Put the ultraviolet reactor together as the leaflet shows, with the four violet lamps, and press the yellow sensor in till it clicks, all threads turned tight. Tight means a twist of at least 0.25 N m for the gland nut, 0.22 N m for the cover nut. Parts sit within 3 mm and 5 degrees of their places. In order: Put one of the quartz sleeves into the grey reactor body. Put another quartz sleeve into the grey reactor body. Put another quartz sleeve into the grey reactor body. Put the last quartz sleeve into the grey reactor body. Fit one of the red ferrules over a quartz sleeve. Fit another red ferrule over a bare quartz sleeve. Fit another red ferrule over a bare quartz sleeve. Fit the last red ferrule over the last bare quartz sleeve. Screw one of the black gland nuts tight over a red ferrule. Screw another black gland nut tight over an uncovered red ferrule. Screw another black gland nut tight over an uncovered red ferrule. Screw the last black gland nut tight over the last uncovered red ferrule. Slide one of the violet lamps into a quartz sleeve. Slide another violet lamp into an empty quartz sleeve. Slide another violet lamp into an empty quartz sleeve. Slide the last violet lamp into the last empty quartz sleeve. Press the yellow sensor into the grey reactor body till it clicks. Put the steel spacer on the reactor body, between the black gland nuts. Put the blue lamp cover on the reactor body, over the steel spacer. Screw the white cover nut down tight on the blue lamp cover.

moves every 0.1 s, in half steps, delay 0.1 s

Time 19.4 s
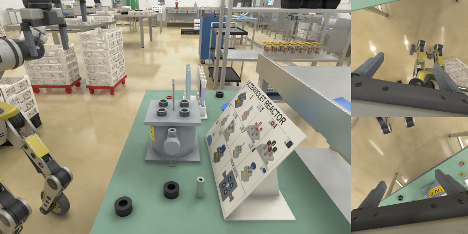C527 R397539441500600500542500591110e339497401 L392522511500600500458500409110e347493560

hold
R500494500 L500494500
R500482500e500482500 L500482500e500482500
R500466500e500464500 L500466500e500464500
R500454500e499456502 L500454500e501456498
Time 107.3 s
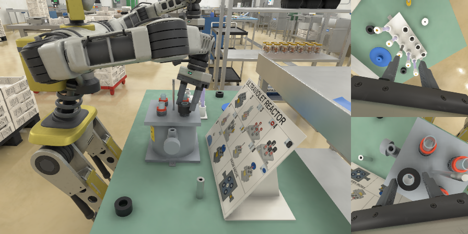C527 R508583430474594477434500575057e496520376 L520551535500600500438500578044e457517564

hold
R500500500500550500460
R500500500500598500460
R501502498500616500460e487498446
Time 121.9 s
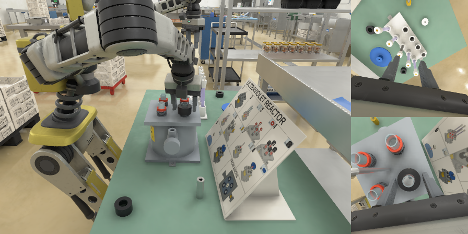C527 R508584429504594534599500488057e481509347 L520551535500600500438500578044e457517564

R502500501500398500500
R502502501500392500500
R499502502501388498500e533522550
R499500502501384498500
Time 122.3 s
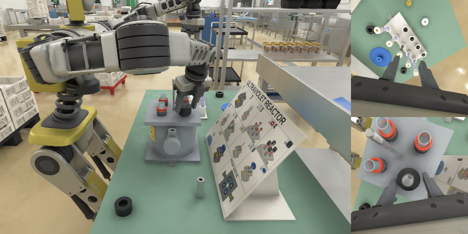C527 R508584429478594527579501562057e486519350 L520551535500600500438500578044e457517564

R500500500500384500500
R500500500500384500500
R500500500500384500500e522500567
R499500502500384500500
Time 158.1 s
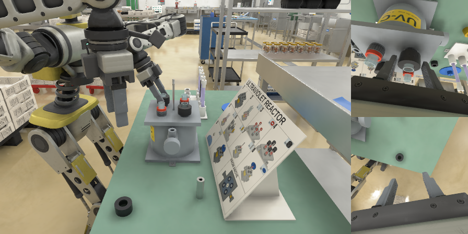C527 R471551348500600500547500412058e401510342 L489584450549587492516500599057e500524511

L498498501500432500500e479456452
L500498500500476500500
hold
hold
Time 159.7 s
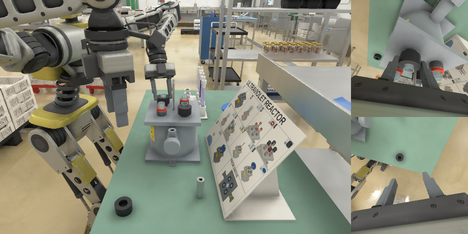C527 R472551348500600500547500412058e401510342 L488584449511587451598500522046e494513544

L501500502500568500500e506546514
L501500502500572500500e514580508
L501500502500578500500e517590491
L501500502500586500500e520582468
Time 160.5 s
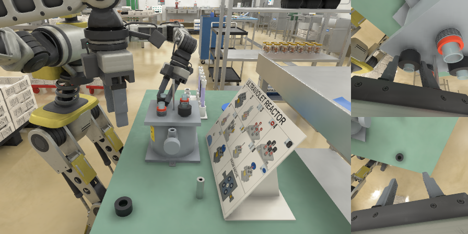C527 R472551348500600500547500412058e401510342 L488584450457586473554500416046e499535536

L503500503501502498500
hold
hold
L504500501501452498511
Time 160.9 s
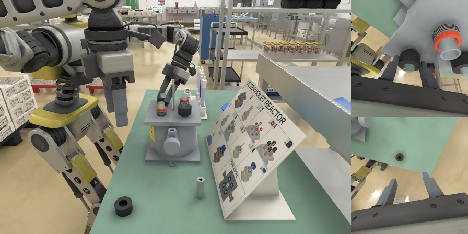C527 R471551348500600500547500412058e401510342 L488584450456586475549500413046e500535534

L504500501501406498500
L502500501500400500500e479468563
L501498498500412500500
L500498500500418500500
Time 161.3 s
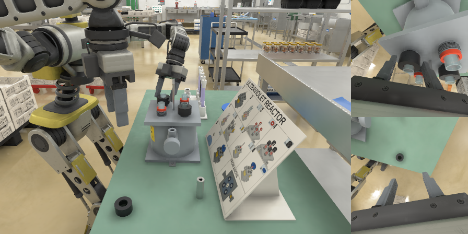C527 R472551348500600500547500412058e401510342 L488584450475587457586500450057e496532545

L500498500499420502500
L500500500499422502500e501498496
L500500500500420500500e509510484
L501500498500416500500
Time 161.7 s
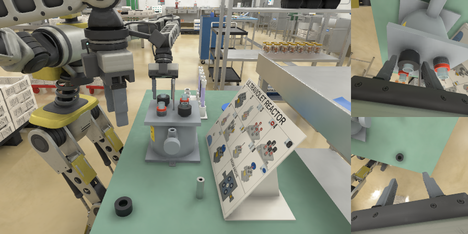C527 R472551348500600500547500412058e401510342 L488584450504587450600500508057e495528548

L501500498500414500500
R500500500 L502500501500410500500
L502500501499402502500
L502500501499394502500e514500383
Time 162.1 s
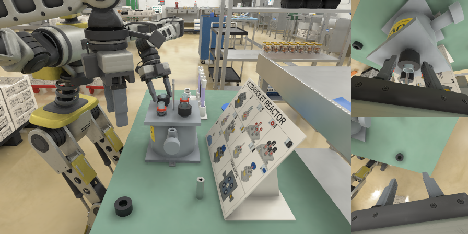C527 R471551348500600500547500412058e401510342 L488584450530587461580500560057e499529536

L502502501500388500500e505492378
L500502500500386500500e490456380
L499500502502384501500e476422393
L499498502501398498500e472432419
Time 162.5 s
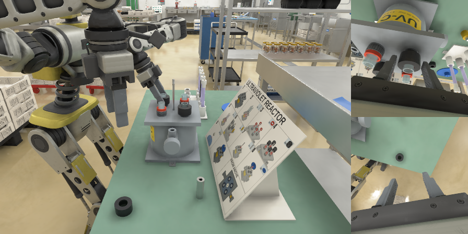C527 R472551348500600500547500412058e401510342 L489584450549587499501500600057e500525510

L499498502501442498500
L499498502500482500500
L500500500
hold
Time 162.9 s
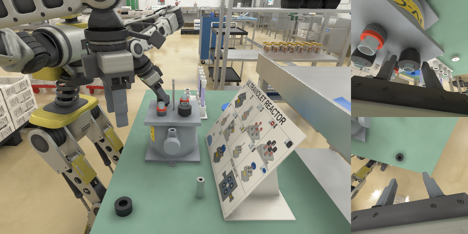C527 R471551348500600500547500412058e401510342 L489584450545586523454500589057e496517499

L500500500500516500460
L502500501500560500460
L502502501499598502460
L502502501499612502490e511486595
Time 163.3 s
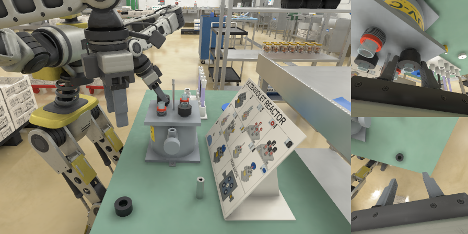C527 R472551348500600500547500412058e401510342 L489584450547587518464500593047e497516502

L500502500500614500490
L500502500500612500490e499500621
L500502500500606500500e490500618
L499502502500594500500e481494599
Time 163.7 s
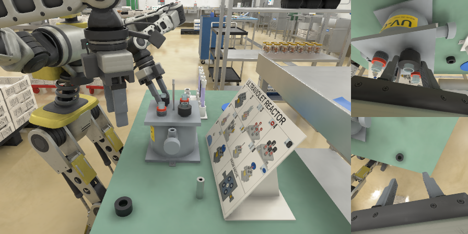C527 R471551348500600500547500412058e401510342 L489584450542587473555500584047e498514525

L499502502500582500500
L499502502500576500500
L499500502500574500500e486500540
L499500502500570500500
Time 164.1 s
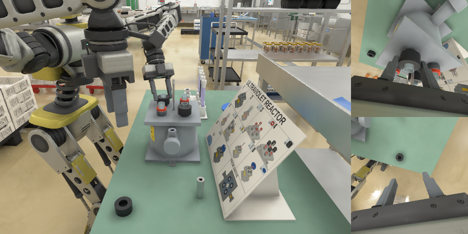C527 R471551348500600500547500412058e401510342 L488584449520587454592500539047e495514543

L501500502500568500500
L501500502500570500500e509556513
L501502502500576500500e515584505
L501502502500580500500e517590486
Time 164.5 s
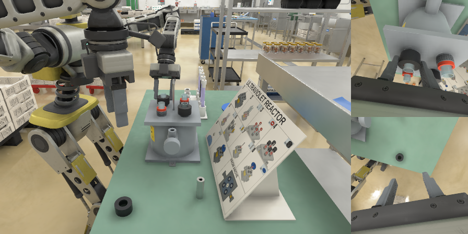C527 R471551348500600500547500412058e401510342 L488584449489587451598500479047e494520547

L501502502500590500500e518574460
L501502502500602500500
L501502502500578500500
L503500503500534500500
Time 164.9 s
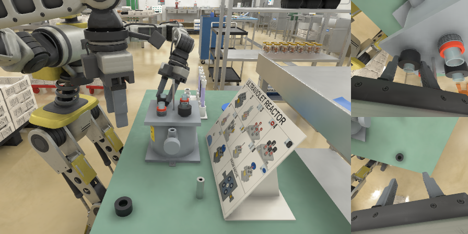C527 R471552348500600500547500412058e401510342 L488584450464586465569500428047e499535538

hold
hold
L504502501501452498510
L504502501501406498500
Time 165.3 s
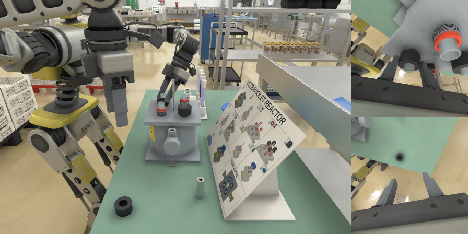C527 R471551348500600500547500412058e401510342 L488584450456586475549500413047e500536534

L504502501500400500500e479470565
L500498500500410500500
L500498500500416500500
L500498500499420502500
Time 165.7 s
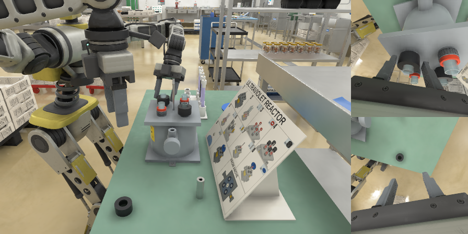C527 R472551348500600500547500412058e401511342 L488584450483587454593500464057e496531547

L501500498499424502500
L501500498500424500500e508478479
L500500500500422500500
L502500501500418500500
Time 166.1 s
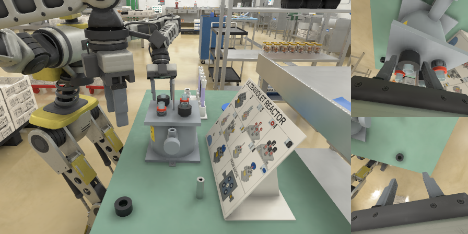C527 R472551348500600500547500412058e401510342 L488584450511587451597500522057e495526547

L502500501499414502500
L502500501499404502500e519494401
L502500501500396500500
L502500501500390500500
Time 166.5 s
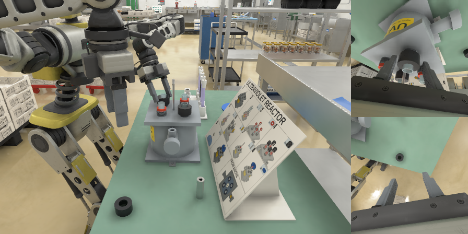C527 R472551348500600500547500412058e401510342 L489584450538587468563500578057e500525531

L500502500500386500500e494490379
L499500502502384501500e479448389
L499498502500392500500e472440412
L498498501500432500500
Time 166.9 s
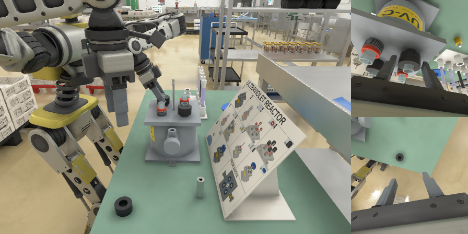C527 R472551348500600500547500412058e401510342 L489584450550587503494500600057e499521505

L499500502500476500500
hold
hold
L501500498500550500460e504484528
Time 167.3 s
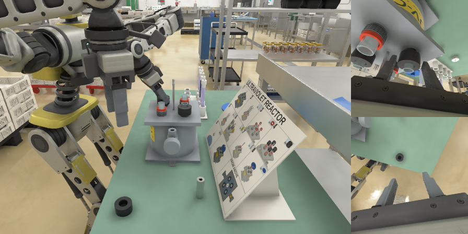C527 R472551348500600500547500412058e401510342 L489584450544587523454500589057e496517499

L501500498500600500460
L500500500498616499460
L500500500498614499490e509490611
L500500500500610500490
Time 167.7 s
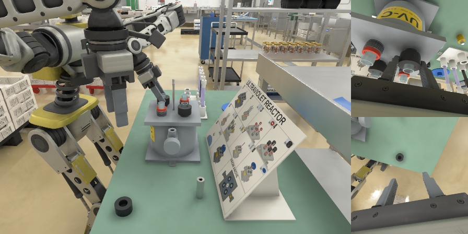C527 R471551348500600500547500412058e401510342 L489584450550587495511500599046e498515511

L499500502500608500490e491502621
L499500502500598500500e483494606
L499500502500584500500
L499500504500576500500e482498561
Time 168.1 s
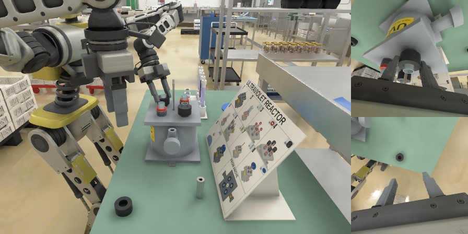C527 R471551348500600500547500412058e401510342 L489584449530587460580500561046e497514535

L499500504500572500500
L499500504500568500500
L501500504500566500500
L501500504500568500500e505546518
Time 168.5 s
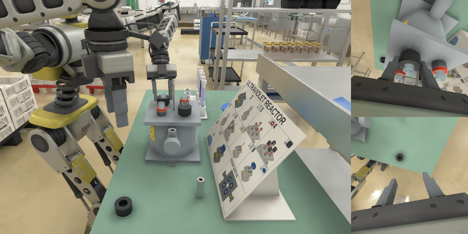C527 R472551348500600500547500412058e401510342 L488584449505587450600500509046e494514545

L501500502500574500500e513576506
L501500504500578500500e515588490
L501500504500586500500e520586468
L503500505500600500500
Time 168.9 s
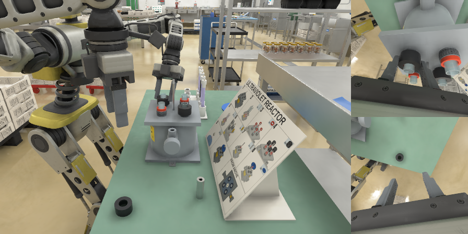C527 R471551348500600500547500412058e401510342 L488584449481587454592500462046e496528546

L503500505500590500500
L503500503500548500500
hold
hold
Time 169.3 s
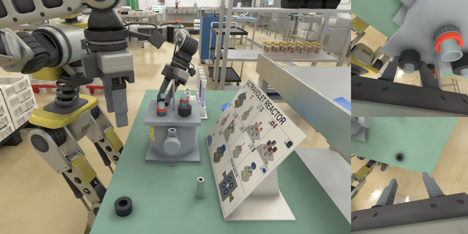C527 R471551348500600500547500412058e401510342 L488585450457587474551500414046e499536535

hold
L505500504500452500511
L505500504500408500500
L502498501500404500500e480454561
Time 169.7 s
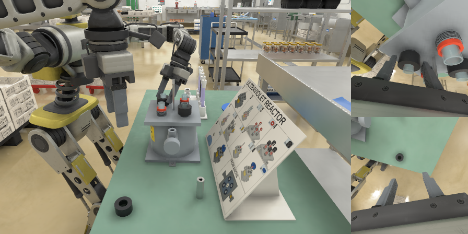C527 R472551348500600500547500412058e401510342 L488585450464587466569500427057e499535538

L499498498500414500500e483424537
L501498498499420502500e485430523
L502500501499426502500
L502500501499430502500
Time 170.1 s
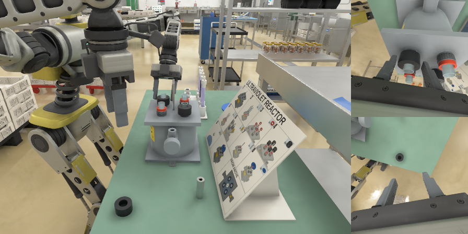C527 R471551348500600500547500412058e401510342 L488584450492587451599500484057e495523547

L500500500499432502500e499466481
L500500500502430501500
L500500500502426501500
L502500501500422500500
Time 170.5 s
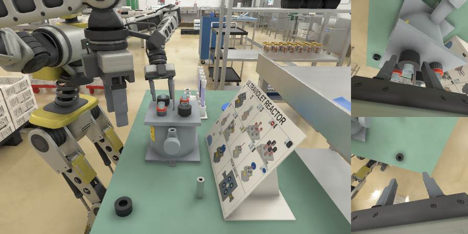C527 R471551348500600500547500412058e401510342 L488584450518587454594500535057e495516544

L502500501500414500500
L502500499500404500500e516492398
L502500499500394500500
L500500500500388500500e501502379
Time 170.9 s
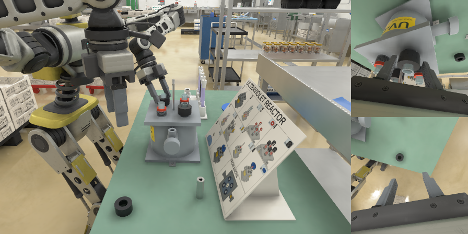C527 R471551348500600500547500412058e401510342 L489584450543587475550500587057e498516527

L498500501500402500500
L499500502498448499500
L499500502500486500500
L501500502500498500500
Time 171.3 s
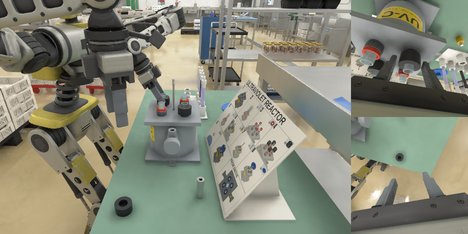C527 R471551348500600500547500412058e401510342 L489584450550587501497500600057e498517508

hold
hold
L500500500500548500460
L501500498500596500460e506490593
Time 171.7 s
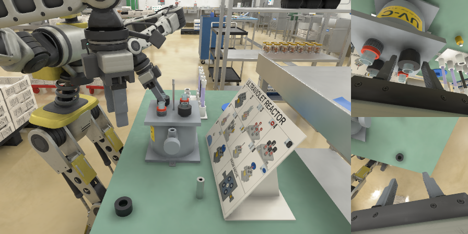C527 R471551348500600500547500412058e401510342 L489584450550587502497500600057e498517508

L500500500500610500460
L499500502500608500490e491502622
L499500502500598500490e481490605
L499500502500588500490
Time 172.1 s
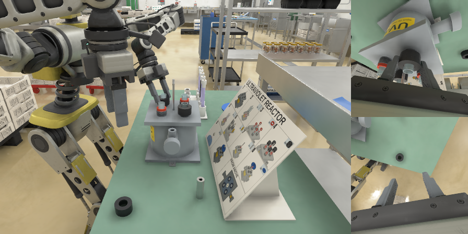C527 R471551348500600500547500412058e401510342 L489585449534587463573500568047e498516530

L499500502500580500500e481494563
L499498502500574500500
L499498502500570500500
L501498504500570500500
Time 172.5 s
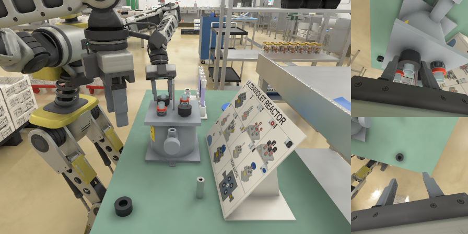C527 R471551348500600500547500412058e401510342 L488585449508587451599500516047e494515544

L501498504500576500490e505546518
L501498502499578498490e512576503
L501500502498580499490e514586488
L501500502501592498500e520582462
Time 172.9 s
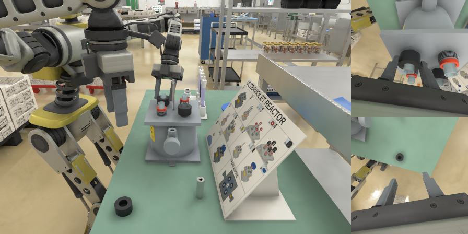C527 R471551348500600500547500412058e401510342 L488585449481586453593500463047e495524547

L503500505501606498490
L501500502500578500490
L499498502500536500490
L501498502500512500490
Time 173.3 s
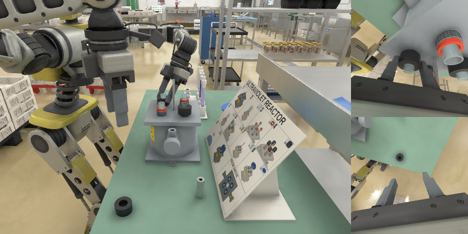C527 R472551348500600500547500412058e401511342 L488585450459586471558500419047e499536537

L503500503500506500490
hold
hold
L503500503500506500520
hold
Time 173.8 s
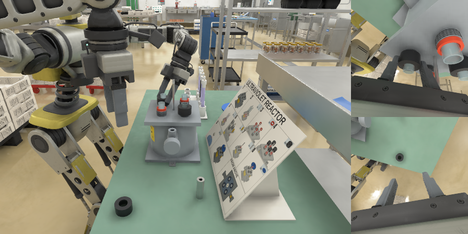C527 R471551348500600500547500412058e401511342 L488585450458586471557500418047e499536537

L498498499
L498480499
L500456500501500498500
L503452505
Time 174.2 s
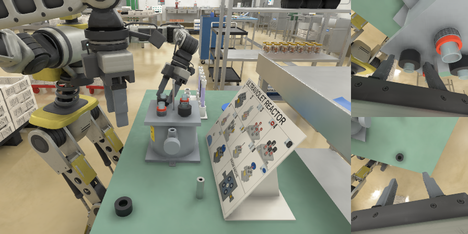C527 R472551348500600500547500412058e401511342 L488583450458586472555500417067e499536536

L504462514500498500500
L511480539500492500500
L522494567502486499500
L533504579502482499500
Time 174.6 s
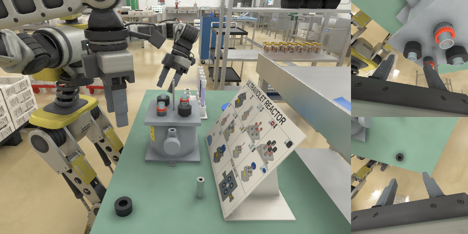C527 R472551348500600500547500412058e401511342 L489575454460587471558500418067e498532541

L544510578503480497500
L566516572503476497500
L591518567503470497500e477500541
L606520557506466495500e487496521
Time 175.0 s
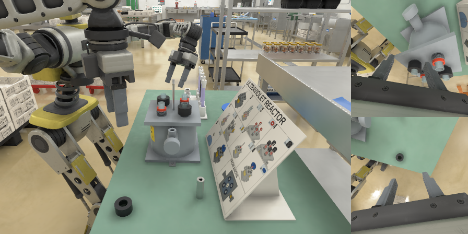C527 R471551348500600500547500412058e401511342 L500577471466588467570500429067e491533556

L612520544507464496500
L616522537507462496500
L618524531506462495500
L615536528506462495500
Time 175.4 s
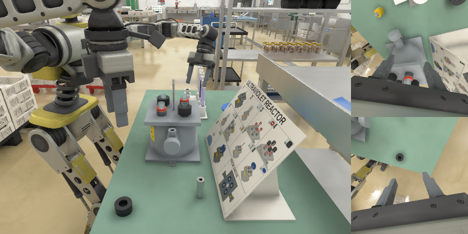C527 R471551348500600500547500412058e401510342 L524581482478590463587500450067e490533558

L609552526507464496500
L594572522507466498500
L578588517507466498500
L559602513505470497500
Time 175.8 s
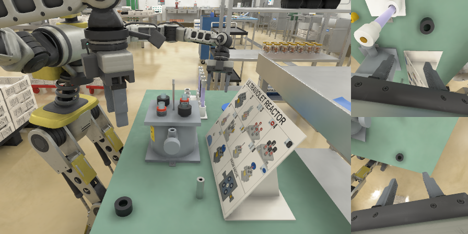C527 R471551348500600500547500412058e401510342 L548592488490592463597501476067e494537550

L539608508505474497500
L522592504505482497500
L508568500503488497500
L503538497
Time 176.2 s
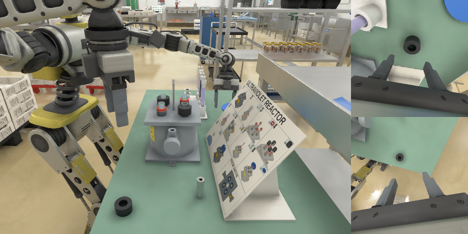C527 R472551348500600500547500412058e401510342 L557613491497594465600501494067e496546543

L501514498
L499502498500500500500
hold
L501500498
